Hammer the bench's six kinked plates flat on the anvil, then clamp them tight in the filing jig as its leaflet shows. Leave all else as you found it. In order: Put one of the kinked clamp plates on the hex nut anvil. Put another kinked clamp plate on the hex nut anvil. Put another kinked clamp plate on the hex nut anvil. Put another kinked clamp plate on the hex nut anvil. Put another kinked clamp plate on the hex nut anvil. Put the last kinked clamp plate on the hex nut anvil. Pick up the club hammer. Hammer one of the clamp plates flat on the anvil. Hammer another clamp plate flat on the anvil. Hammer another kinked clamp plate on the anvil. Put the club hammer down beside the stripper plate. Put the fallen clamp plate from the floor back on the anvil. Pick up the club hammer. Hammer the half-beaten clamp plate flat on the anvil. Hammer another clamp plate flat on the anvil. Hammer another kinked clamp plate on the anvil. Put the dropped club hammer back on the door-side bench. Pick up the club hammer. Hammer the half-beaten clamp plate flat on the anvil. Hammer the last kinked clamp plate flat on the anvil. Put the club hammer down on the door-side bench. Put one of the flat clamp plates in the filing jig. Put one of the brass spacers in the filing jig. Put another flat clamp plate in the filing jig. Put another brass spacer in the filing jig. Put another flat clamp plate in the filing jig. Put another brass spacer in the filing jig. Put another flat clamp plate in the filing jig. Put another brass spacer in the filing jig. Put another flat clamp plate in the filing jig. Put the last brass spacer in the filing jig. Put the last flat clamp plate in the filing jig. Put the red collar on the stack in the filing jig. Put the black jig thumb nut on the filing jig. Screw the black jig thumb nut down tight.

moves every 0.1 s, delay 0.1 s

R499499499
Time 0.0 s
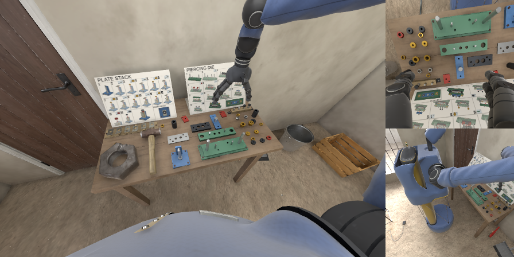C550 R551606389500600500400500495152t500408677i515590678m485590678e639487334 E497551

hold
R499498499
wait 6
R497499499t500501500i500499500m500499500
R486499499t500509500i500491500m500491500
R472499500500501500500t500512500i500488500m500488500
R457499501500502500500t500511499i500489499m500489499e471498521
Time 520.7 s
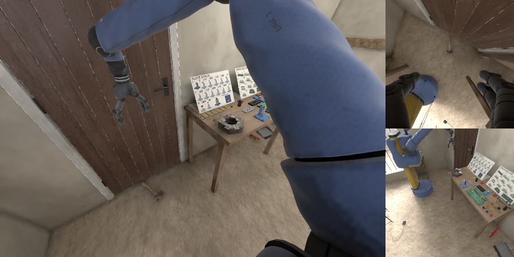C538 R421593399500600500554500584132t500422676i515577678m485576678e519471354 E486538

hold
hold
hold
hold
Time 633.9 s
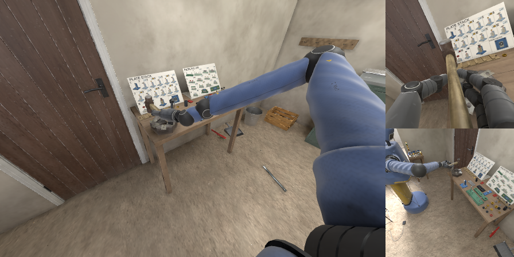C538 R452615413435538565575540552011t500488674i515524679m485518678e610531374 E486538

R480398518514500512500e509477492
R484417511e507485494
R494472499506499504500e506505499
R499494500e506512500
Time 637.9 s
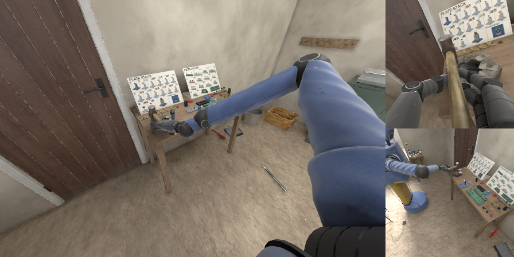C538 R449610413435533569576538553007t500490673i515528680m485513676e607529374 E486538

R482417511512500510500i500470489e507483495
R501509492502500500500e505515502
R519596479491500492500e500540509
R515575484e501533507
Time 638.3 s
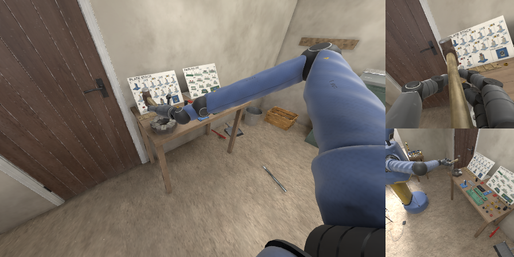C538 R447600415435529570575538554007t500490673i515527680m485512676e607527375 E486538

R491462506507500506500e506499498
R478398518514500512500e508477493
R482415512513500510500e507483495
R494472499e506504500
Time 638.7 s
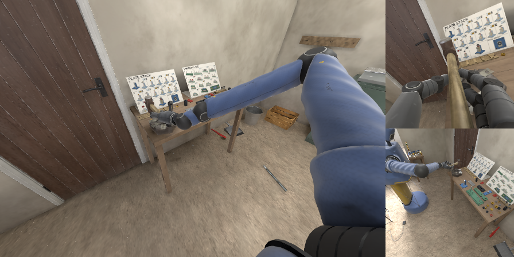C538 R445592416434525571574539555007t500490673i515527680m485511676e607522372 E486538

R499495500e506512501
Re505511501
Re504511502
Re503511502
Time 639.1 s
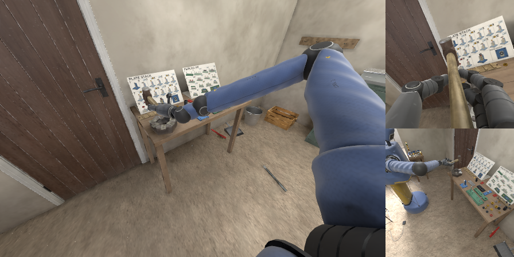C538 R446590417434524571574539555007t500490673i515527680m485511676e607521372 E486538

hold
hold
R496495498502498505500
R496507495498497505500
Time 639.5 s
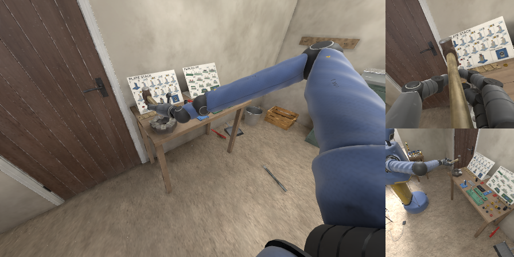C538 R445590417434524571573539556007t500490673i515527680m485511676e608522372 E486538

R508564483492498498500e500522506
R518604474489499491500e494533510
R504528491499500499500e502516504
R483414517513500511500e510486494
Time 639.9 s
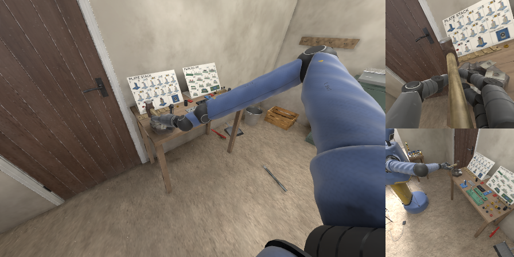C538 R449617411434538565575542551006t500490673i515527679m485511676e606528374 E486538

R481405518513500511500e509478493
R491458503508500506500e507500498
R511560483496500495500e503532507
R521605477490500490500e499542511
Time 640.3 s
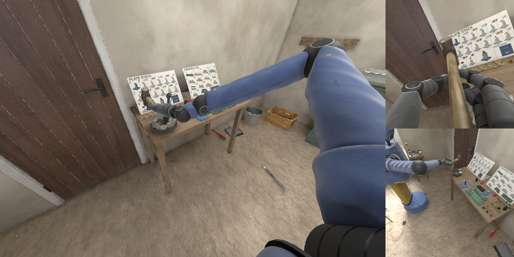C538 R445594416432527568571543555006t500490673i515527680m485510676e607523374 E486538

R505528493499500499500e503519504
R482413517514500512500e510486494
R480403517513500511500e509477492
R491457502508500506500e507498497
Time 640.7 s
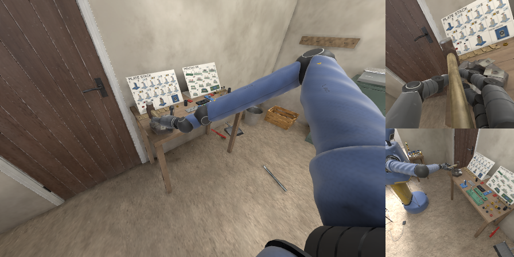C538 R445595416432527568571544554006t500491673i515528680m485510676e607520371 E486538

R511559483496500495500e503531507
R520604478490500491500e499543511
R505528493499499499500i500472490m500491496e503519504
R482413517514500511500e510485494
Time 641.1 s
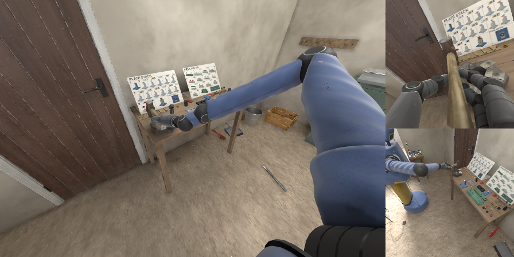C538 R450617411434538565575543551005t500490673i515527680m485509675e606528374 E486538

R480402518514500511500e508477493
R488447504t500514492i500469489m500489494e507497497
Rm500491495e505511501
Re506511500
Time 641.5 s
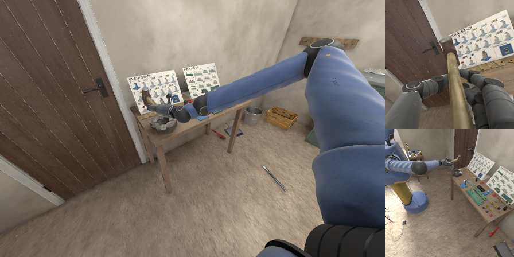C538 R444590416431525568571544556005t500491673i515529680m485509675e608520373 E486538

Re505510501
Re505511501
Re505512501
Re505512501
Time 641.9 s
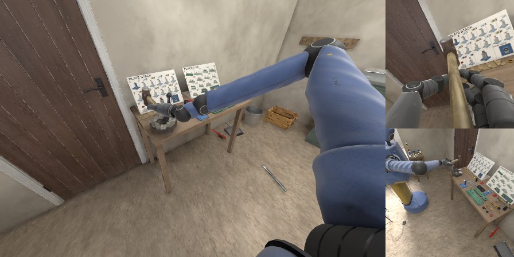C538 R444590416431525568571544556005t500491673i515529680m485509675e607519372 E486538

R497494498e504511502
R496493498e503511503
Re503512503
Re504512503
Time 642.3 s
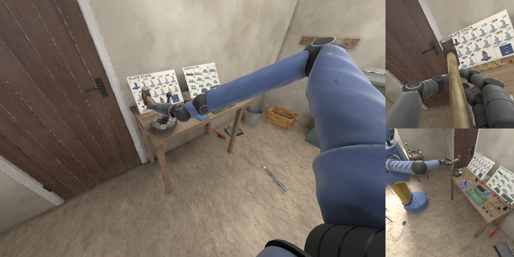C538 R444590416431525568571544555005t500491673i515529680m485509675e607519372 E486538

Re504512502
Re504512502
hold
hold
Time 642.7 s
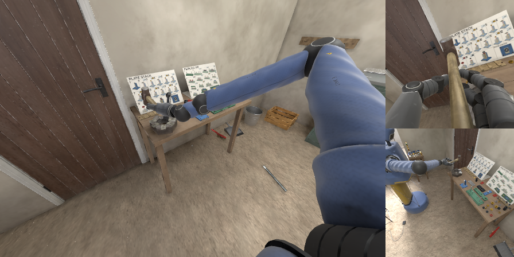C538 R444590416431525568571544556005t500491673i515529680m485509675e607519372 E486538

R506497509504500502500
R515499522
R524501535503501501500
R528502541503501499500e521500491
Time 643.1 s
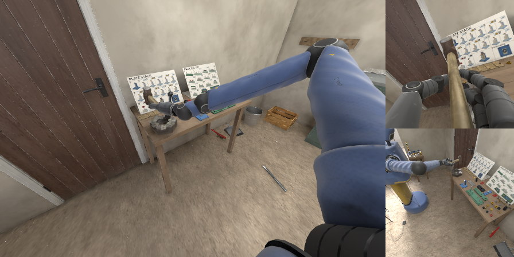C538 R450591425432526568571543555005t500491673i515529680m485509675e612521370 E486538

R531502544503502499500e518498491
R530500544503502499500e519504492
R531502544503502499500e519512494
R531503545503502498500e518515495
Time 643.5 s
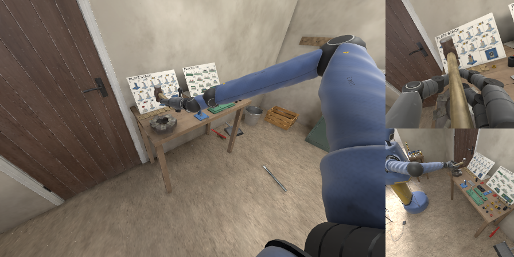C538 R461593442434530569574541553005t500491673i515529680m485509675e619518366 E486538

R529509542503502499500e519531498
R527516539504502500500e517537500
R520532527504501501500e509538504
R511542514e502537507
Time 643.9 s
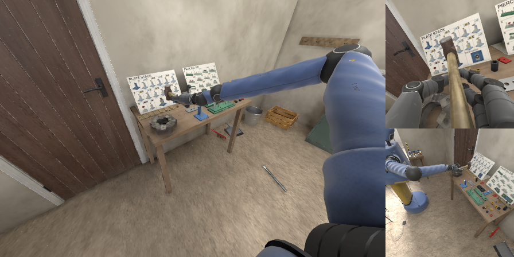C538 R473601460437534570577538551005t500491673i515529680m485509675e623527366 E486538

R502546503e495538510
R500542499e495537509
R498535496e497532507
R499529496e496529506
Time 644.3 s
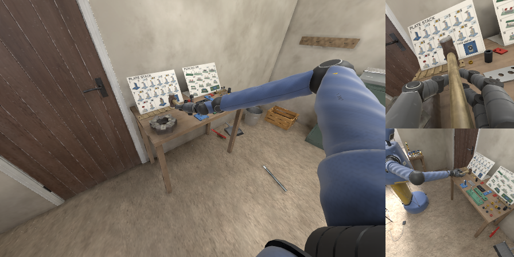C538 R475623462437535570577538551005t500491673i515529680m485509675e621537369 E486538

R499519498e498523504
R499512498e499518503
R498503498e500515502
Re502510500
